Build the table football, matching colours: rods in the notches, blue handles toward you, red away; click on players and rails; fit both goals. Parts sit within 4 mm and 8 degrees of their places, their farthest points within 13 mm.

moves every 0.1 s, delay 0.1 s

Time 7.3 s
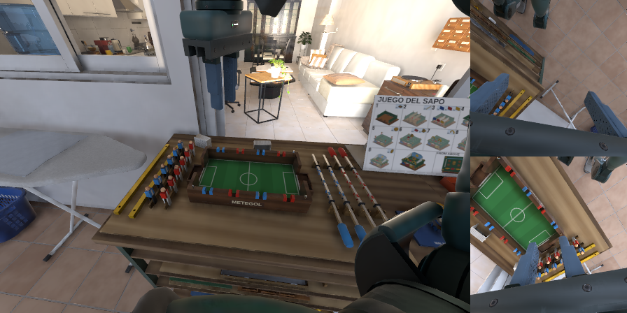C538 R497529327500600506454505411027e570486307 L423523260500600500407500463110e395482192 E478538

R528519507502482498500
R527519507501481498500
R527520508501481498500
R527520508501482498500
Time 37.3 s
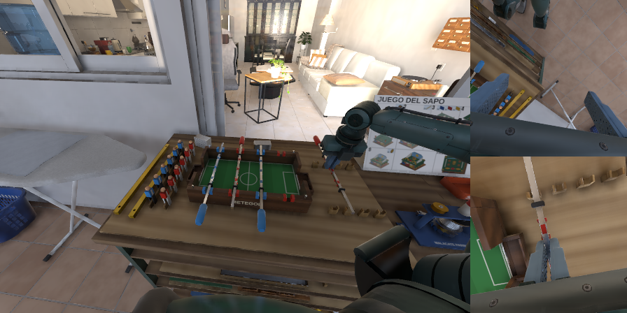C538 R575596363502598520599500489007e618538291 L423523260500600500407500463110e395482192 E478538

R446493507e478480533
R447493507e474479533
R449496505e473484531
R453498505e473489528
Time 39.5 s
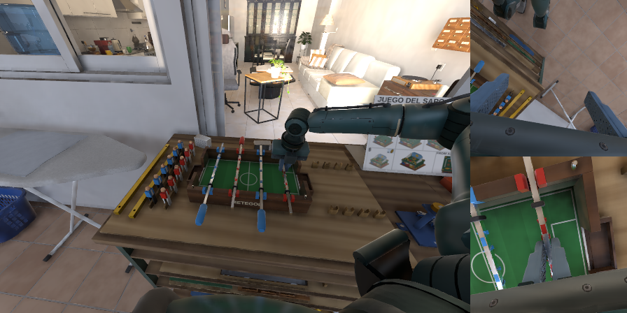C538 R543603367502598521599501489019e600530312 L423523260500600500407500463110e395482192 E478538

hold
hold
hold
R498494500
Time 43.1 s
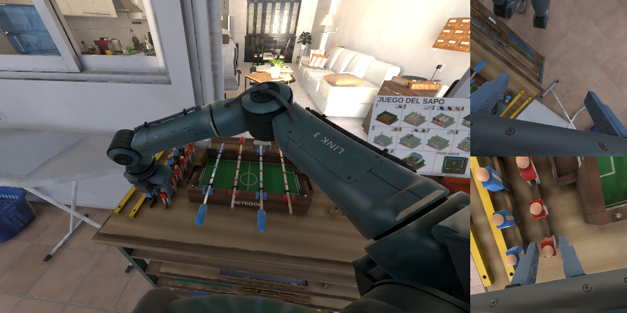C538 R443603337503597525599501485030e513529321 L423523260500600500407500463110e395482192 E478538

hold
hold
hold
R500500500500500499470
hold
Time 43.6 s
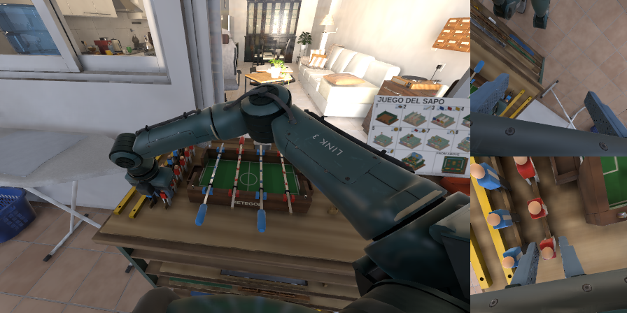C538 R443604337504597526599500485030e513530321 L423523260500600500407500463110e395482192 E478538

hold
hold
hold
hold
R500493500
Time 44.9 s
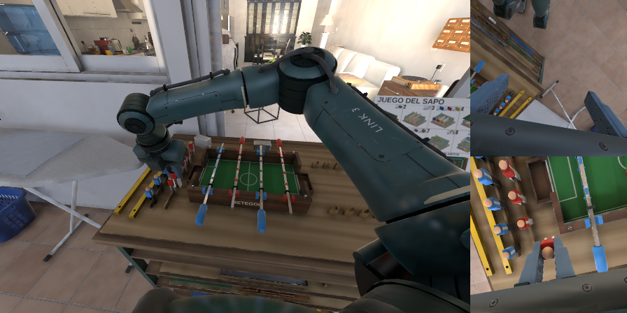C538 R461582339503597526599501485016e535515326 L423523260500600500407500463110e395482192 E478538

R553503505500499499500e551497505
R553505505e551501502
R552504505e551501498
R552504505e551503495
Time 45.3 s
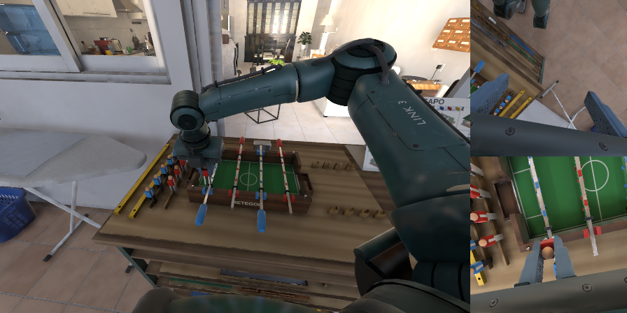C538 R484583341503597526599500486016e558514327 L423523260500600500407500463110e395482192 E478538

R552504504500499500500e551504491
R552504505e551506487
R553504505e550509484
R553504505499500499500e548512481
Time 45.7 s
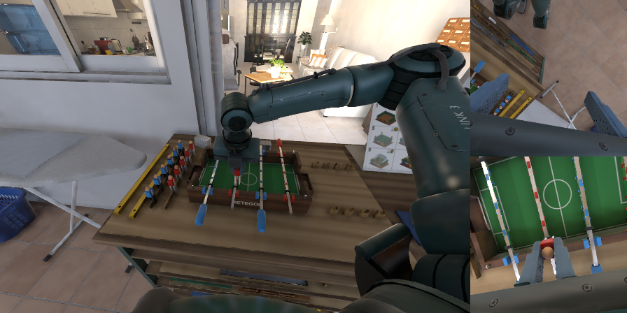C538 R506585343503597526599501487016e581517321 L423523260500600500407500463110e395481192 E478538

R552504505500499499500e548513477
R552505505500499499500e546514473
R550503505
R542503504
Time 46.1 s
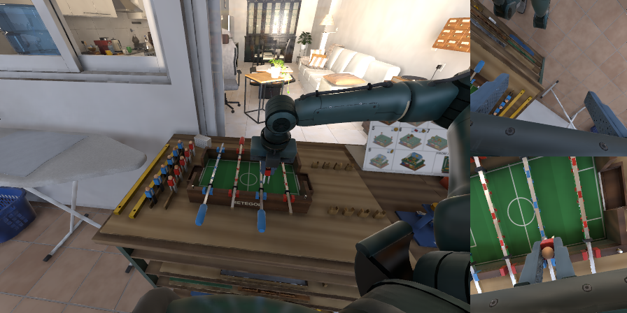C538 R529587345503597525599500488016e601524310 L423523260500600500407500463110e395482192 E478538

R531503503
R519502502
R508500501
hold
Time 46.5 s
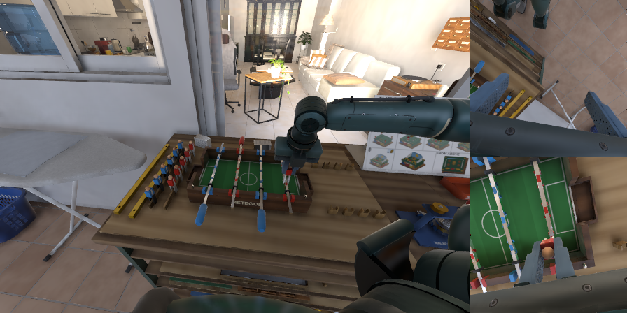C538 R541588347503597525599500488016e608528304 L423523260500600500407500463110e395482192 E478538

hold
hold
R500501500501499500500
R499504499502499500500
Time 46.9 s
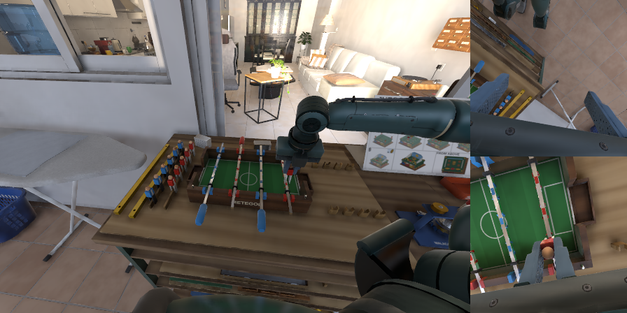C538 R541588347503597526599500489016e608528304 L423523260500600500407500463110e395482192 E478538

R500512499
R500519500
R500521500
R500520500
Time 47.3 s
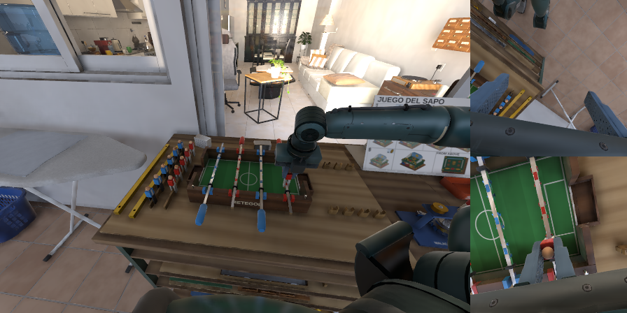C538 R541595346503596527599500489016e608530304 L423523260500600500407500463110e395482192 E478538

R500517500
R500515500
R500514500
R501516499
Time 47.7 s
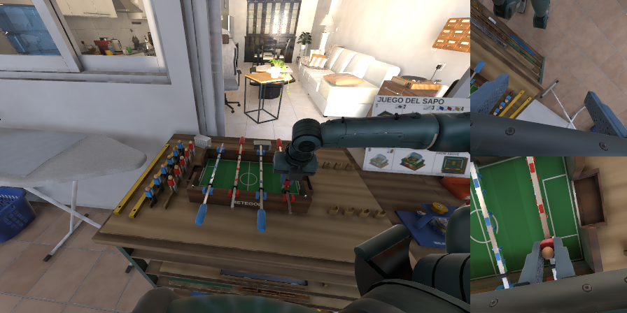C538 R541600347503596528599500489016e607531306 L423523260500600500407500463110e395482193 E478538

R501516499
R501515499
R501508499
R501502499
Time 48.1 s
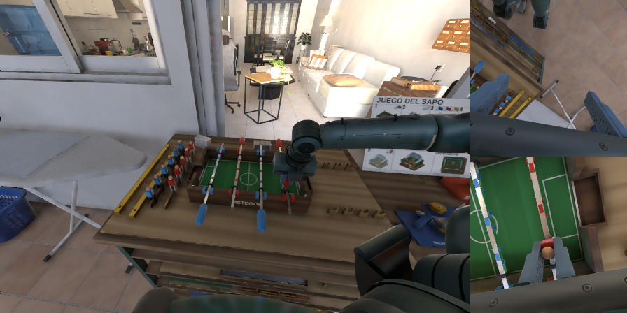C538 R541600347503596528599500489016e608531306 L423523260500600500407500463110e395482192 E478538

R500501499
hold
hold
hold
R500501500499500500514
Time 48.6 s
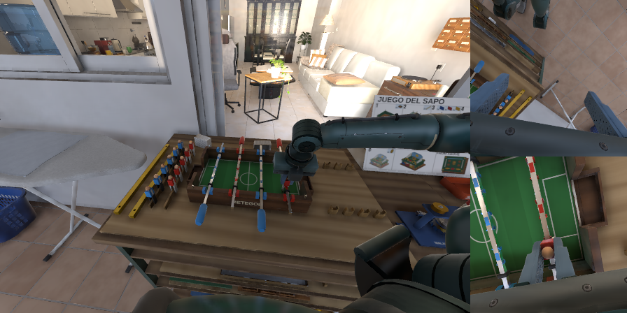C538 R541599347503596528599500489016e608531305 L423523260500600500407500463110e395482192 E478538

hold
hold
hold
R500497499
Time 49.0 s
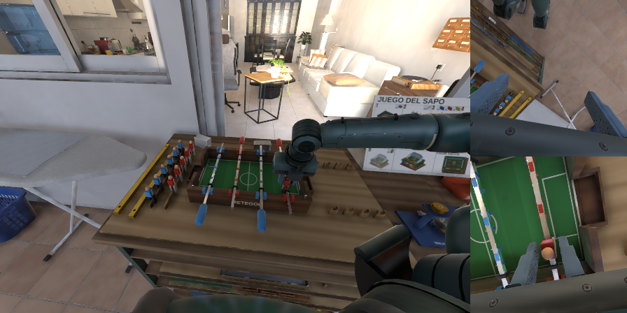C538 R541600347503596527599500489030e607531305 L423523260500600500407500463110e395482192 E478538

R500487500
R499476500
R494464500
R486459501
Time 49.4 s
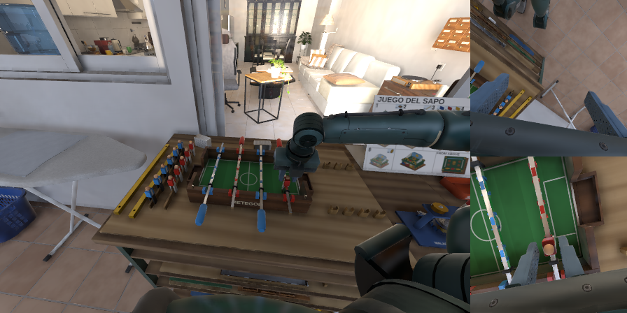C538 R540593346503596527599500489030e608529305 L423523260500600500407500463110e395482192 E478538

R471469502
R457483502
R450496503
R448504502
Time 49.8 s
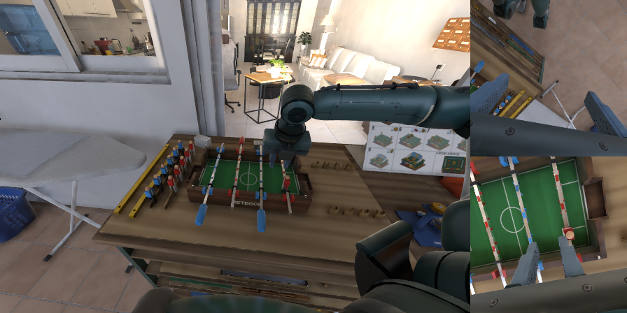C538 R526581347503596527599500489030e594522315 L423523260500600500407500463110e395482192 E478538

R448507502500499501500
R449507502e452492521
R449507503e450493518
R448507503e449497515
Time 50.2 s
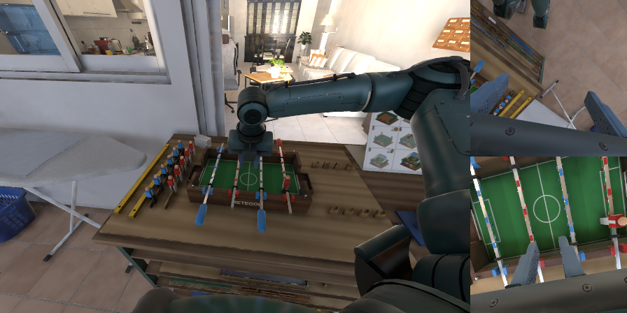C538 R501584348503596527599500489030e573518325 L423523260499600500407500463110e395482192 E478538

R448507502
R449507502
R449507502
R449507502499500501500
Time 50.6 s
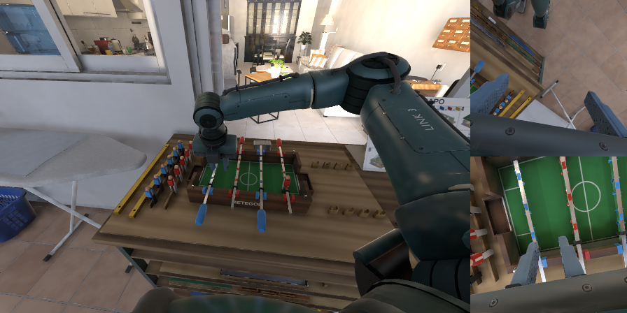C538 R481587349503596526599500489030e550520329 L423523260500600500407500463110e395482192 E478538

R449507503e450508498
R450507503e449507494
R451507503e451510491
R455506503e454513489
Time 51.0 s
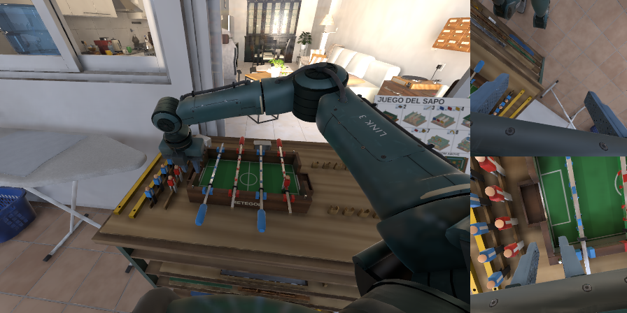C538 R459590350503597525599500489030e528524327 L423523260499600500407500463110e395482192 E478538

R464505502e464509488
R476503502e475507491
R488501502
hold
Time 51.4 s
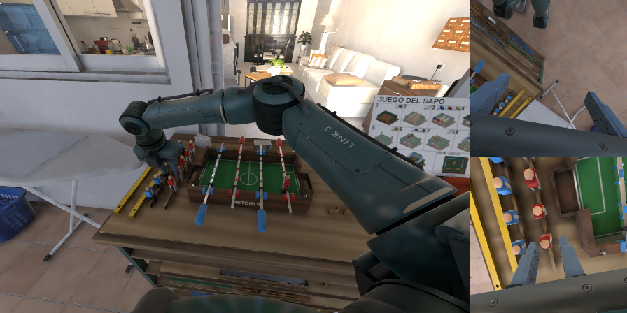C538 R445592350503597525599500489030e516528323 L423523260500600500407500463110e395482192 E478538

hold
hold
hold
R500508500
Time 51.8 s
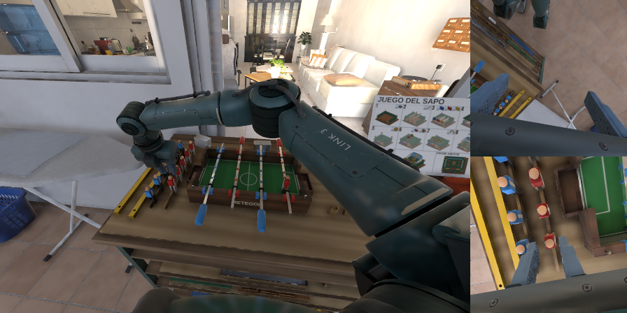C538 R445592351502597525599500489030e516528323 L423523260500600500407500463110e395482192 E478538

R500516500
R500521500500500499500
R500522500
R500519499
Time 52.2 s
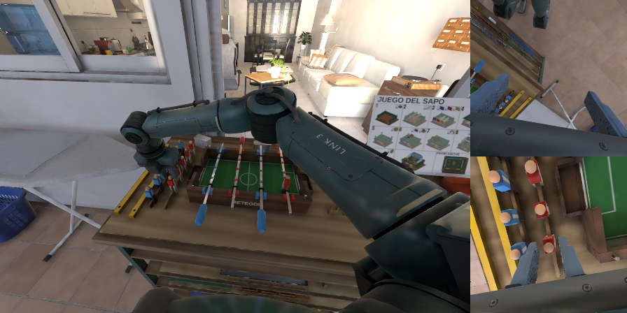C538 R445600350503597525599500489030e515532323 L423523260500600500407500463110e395482192 E478538

R500514500
R500508500
hold
hold
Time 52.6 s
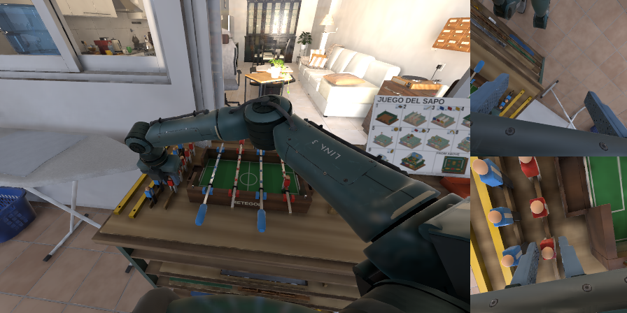C538 R444604351503597526599500489030e515535323 L423523260500600500407500463110e395482192 E478538

R500500500500500500470
hold
hold
hold
R500498500
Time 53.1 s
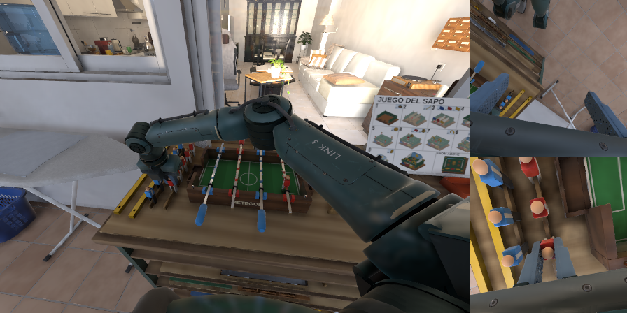C538 R444604351503597526599500489016e515535323 L423523260500600500407500463110e395482192 E478538

R501488500
R502476500e504482500
R508464501
R515457502
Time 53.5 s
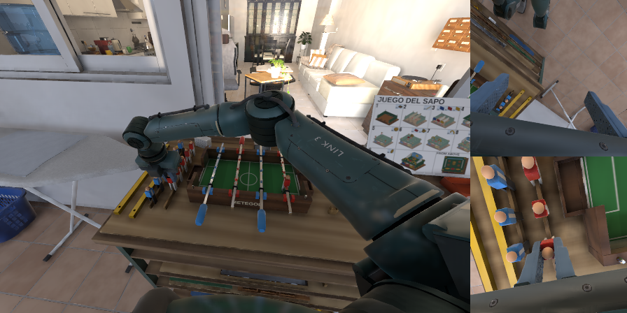C538 R445597350503597526599500489016e517528323 L423523260500600500407500463110e395482192 E478538

R528461503
R539471504
R548484505e548485510
R552495505e551491508
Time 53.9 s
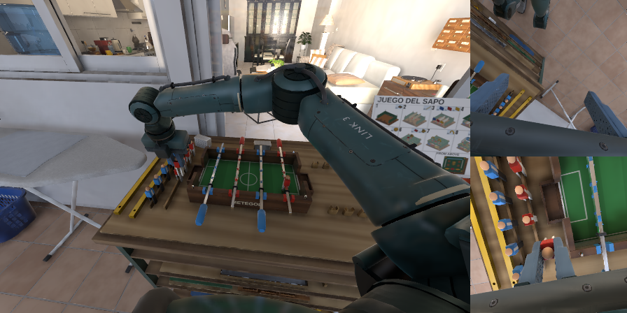C538 R459582352503597526599500490016e534520327 L423523260500600500407500463110e395482192 E478538

R553502505e551495505
R552504505
R552505505
R553505505500501500500
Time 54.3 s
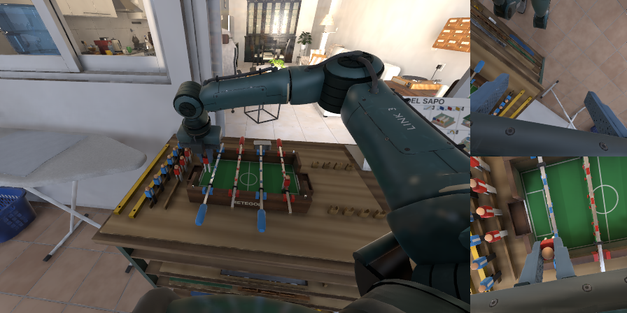C538 R482582354503597526599500490016e557519328 L423523260500600500407500463110e395482192 E478538

R553505505e550502492
R552504505e548504489
R552504505e547506486
R553505505e545507483
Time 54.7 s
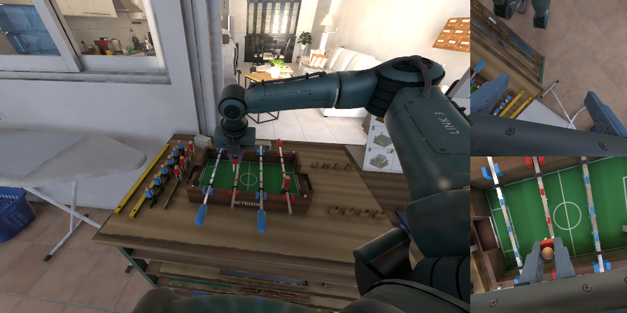C538 R505585356502597526599501489016e578521324 L423523260500600500407500463110e395482192 E478538

R553505505e546508479
R552504505e543510477
R550504505
R547504504
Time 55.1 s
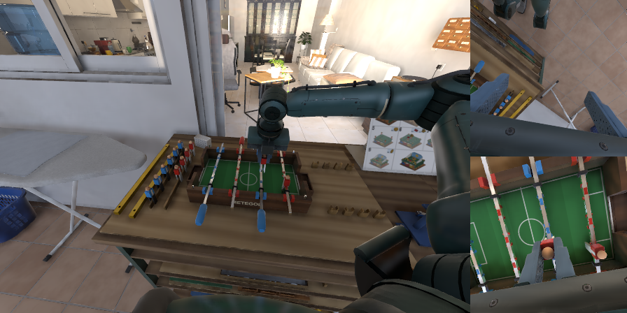C538 R527586358502597526599501489016e597526314 L423523260500600500407500463110e395482192 E478538

R538503503
R526502502
R513501502
hold
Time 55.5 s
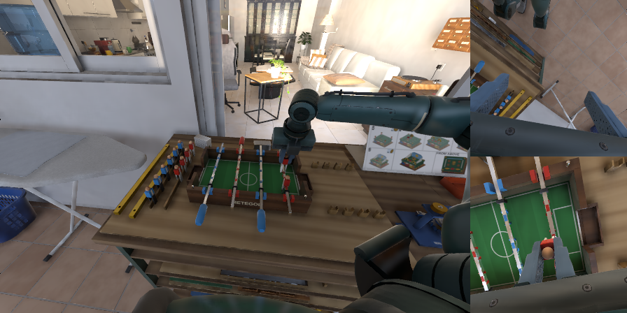C538 R542588360502597526599501489016e605529307 L423523260500600500407500463110e395482192 E478538

hold
hold
R500501500
R499504501
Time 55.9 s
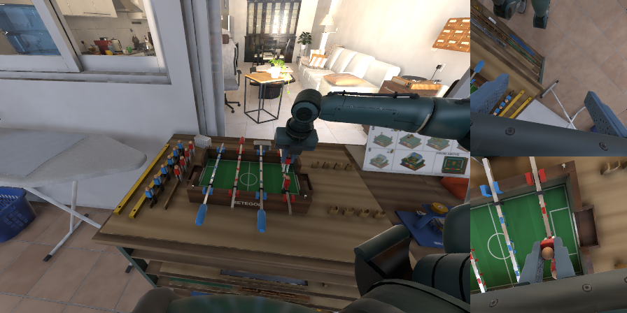C538 R542588360503597526599500489016e605529307 L423523260500600500407500463110e395482192 E478538

R499512501
R500519500
R500521499
R500520500
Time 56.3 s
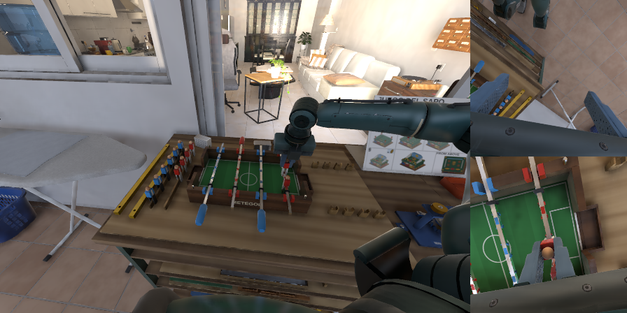C538 R542595360503597526599500489016e605531308 L423523260500600500407500463110e395482192 E478538

R500517500
R500515500
R500514500e498500502
R500515500
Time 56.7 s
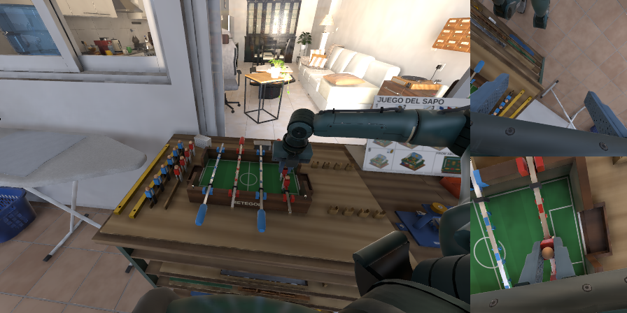C538 R542600361502597526599500489016e604532310 L423523260500600500407500463110e395482193 E478538

R500516500
R501515499
R501509499
R501502499
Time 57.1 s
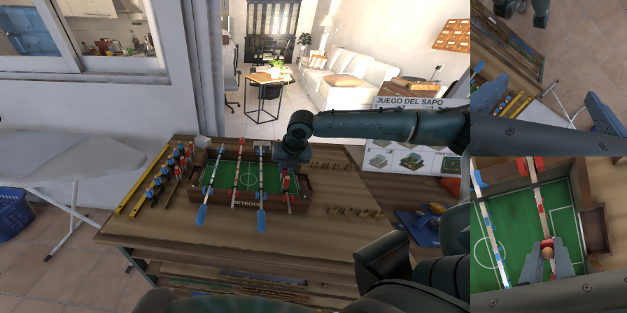C538 R542600361503596527599500489016e604532309 L423524260500600500407500463110e395482192 E478538

R501501499
hold
hold
hold
R500501500499500500514
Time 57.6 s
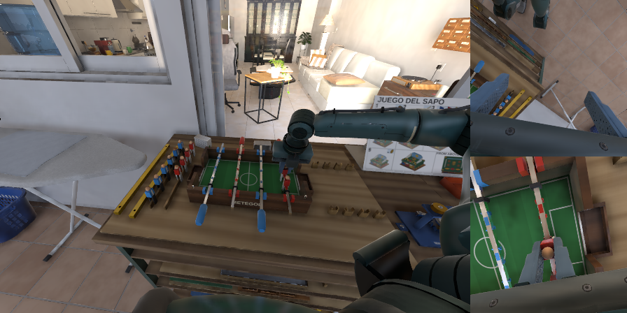C538 R542600360502596526599501489016e604532309 L423523260500600500407500463110e395482192 E478538

hold
R500500500
hold
R500497500
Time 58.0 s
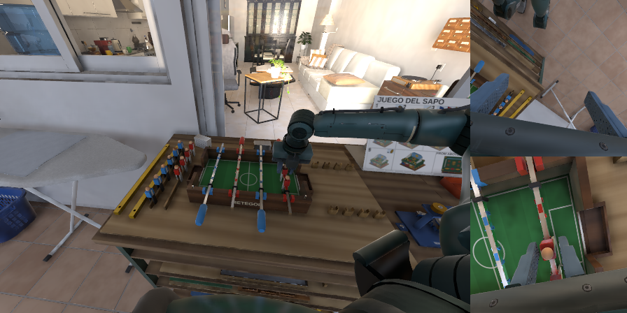C538 R542600360502597525599500489030e604532309 L423523260500600500407500463110e395482192 E478538

R500488500
R499476500
R493464500
R485459500
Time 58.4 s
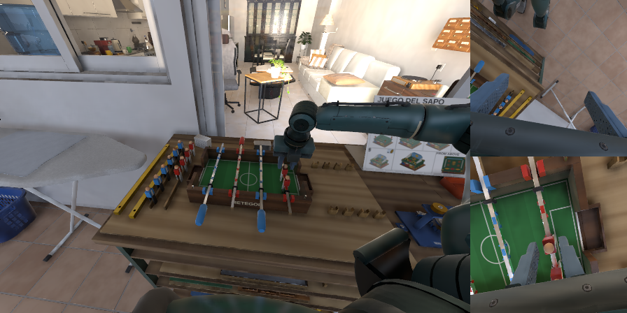C538 R541590360502597526599501489030e604530308 L423523260500600500407500463110e395482192 E478538

R471468501e479481515
R457482502
R450495503
R448504502
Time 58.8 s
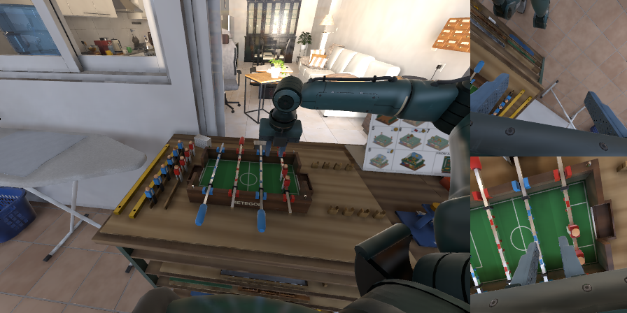C538 R525581361503597525599500489030e592523317 L423523260500600500407500463110e395482192 E478538

R449507502
R449507502e455494519
R448507502e453494516
R448507502
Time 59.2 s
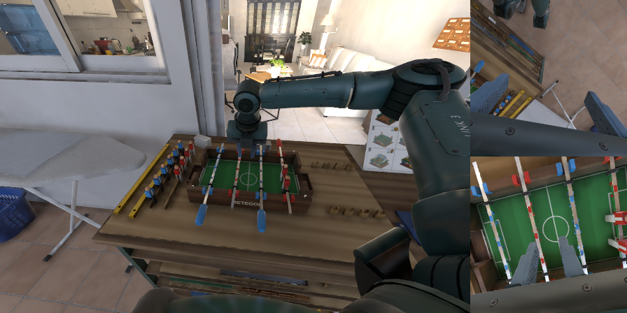C538 R502584361503597525599500489030e572520326 L423523260500600500407500463110e395482192 E478538

R448507502
R449507503
R449507503
R449507502e450505500
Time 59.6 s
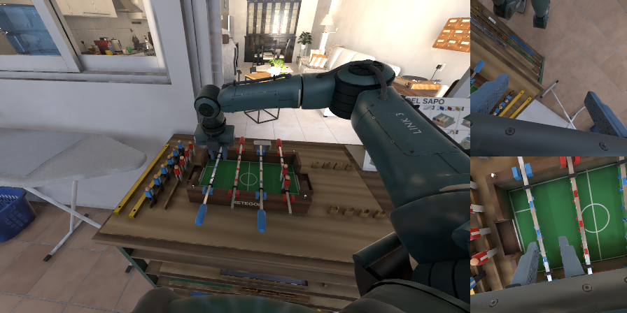C538 R480587362503597525599500489030e550523329 L423523260499600500407500463110e395482192 E478538

R449507502e448507497
R449506503e448509493
R451506502
R455506502
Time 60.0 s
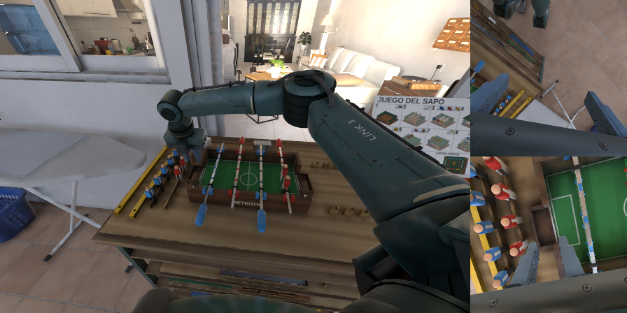C538 R457590363503597525599500488030e526527326 L423523260499600500407500463110e395482192 E478538

R465506502
R476505502
R488503501
hold
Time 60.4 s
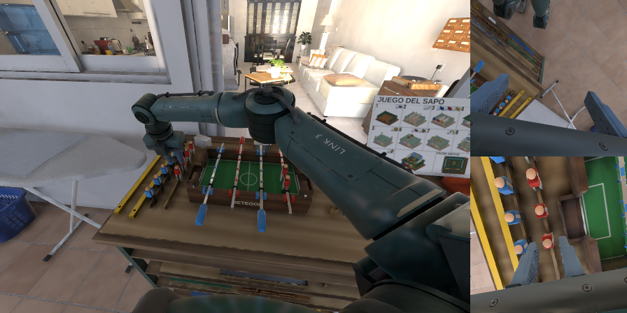C538 R446592364503597525599500489030e514531322 L423523260500600500407500463110e395482192 E478538

R500500501
hold
hold
R500507500
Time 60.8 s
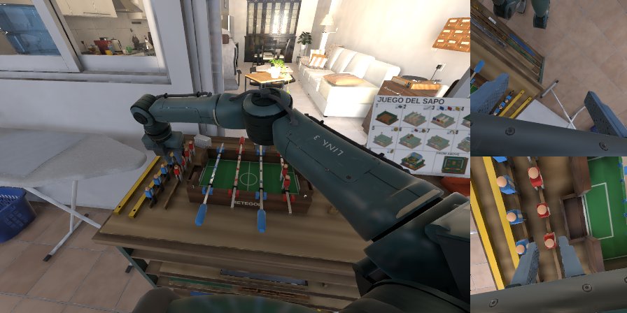C538 R446592364502597525599500489030e514531322 L423523260500600500407500463110e395482192 E478538

R500515500500499500500
R500521500
R500522500
R500519500
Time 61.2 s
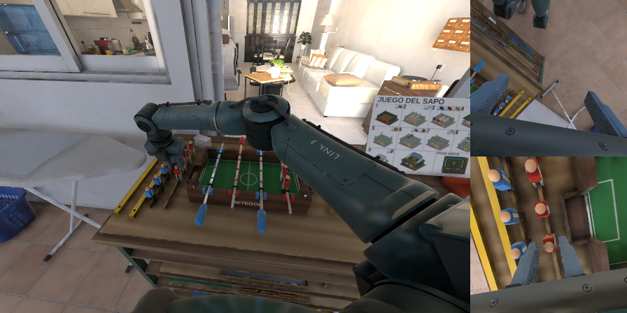C538 R446600364502597525599500490030e513536322 L423523260500600500407500463110e395482192 E478538

R501514500
R501508501
hold
hold
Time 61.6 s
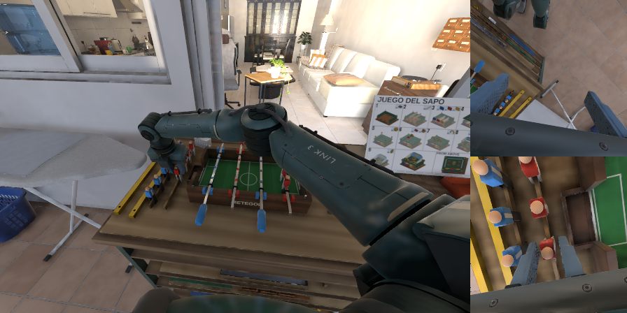C538 R446604364502597525599500490030e513538322 L423523260500600500407500463110e395482192 E478538

hold
R499499500500500500470
Re499495500
R500500500
hold
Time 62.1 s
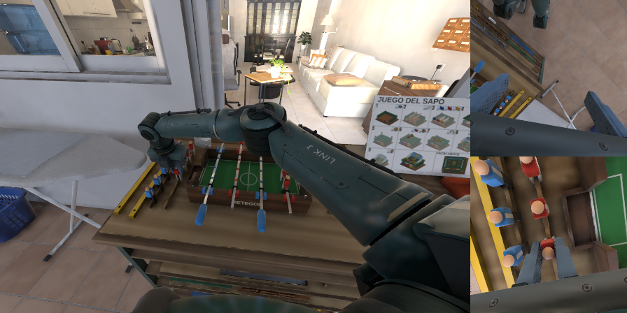C538 R446604364502597525599500490017e513537322 L423523260500600500407500463110e395482192 E478538

hold
hold
R501494500
R501484500
R505472500
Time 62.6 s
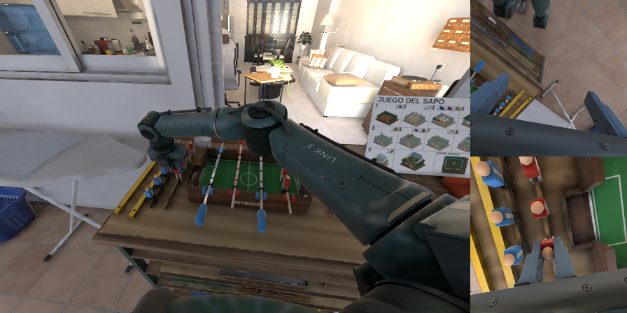C538 R446601364502597525599500490016e513536322 L423523260500600500407500463110e395482192 E478538

R514463501e517476507
R527466503e530472510
R540477504
R547489505
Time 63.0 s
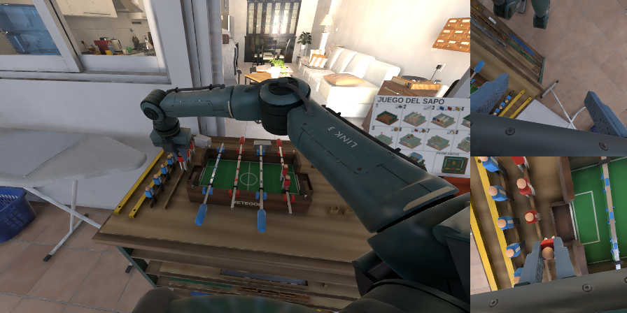C538 R457587365502597526599500490016e526525326 L423523260500600500407500463110e395482192 E478538

R550496505
R551500505
R551501505e549495503
R551502505e546496500
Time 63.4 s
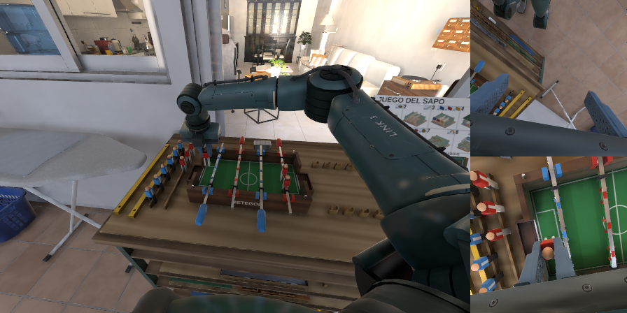C538 R479587367502597526599501490016e549523330 L423523260500600500407500463110e395482192 E478538

R551501505e546498497
R552501505e546499494
R551501505
R551501505
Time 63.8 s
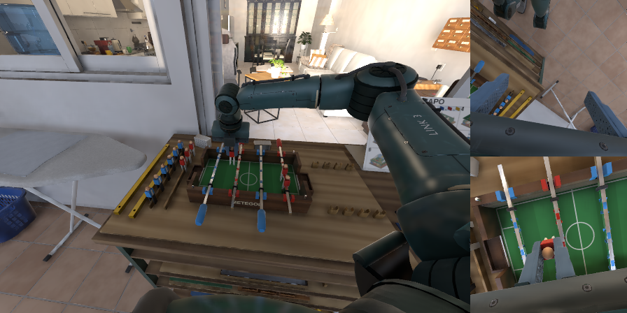C538 R501587369502597526599501490016e569523327 L423523260500600500407500463110e395482192 E478538

R551501505499501500500
R552500505
R552500505e538503482
R550501505
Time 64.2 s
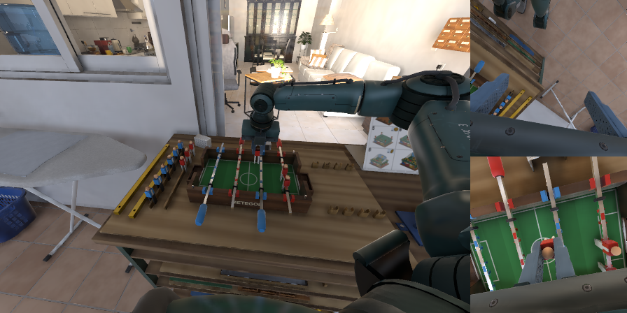C538 R524587372502597525599501489016e587525320 L423523260500600500407500463110e395482192 E478538

R547501505
R541501504
R531500503
R519500502
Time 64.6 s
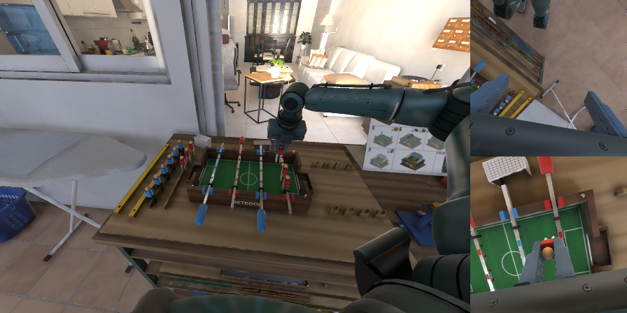C538 R541588373502597525599501489016e599528313 L423523260500600500407500463110e395482192 E478538

hold
hold
R500500500
hold
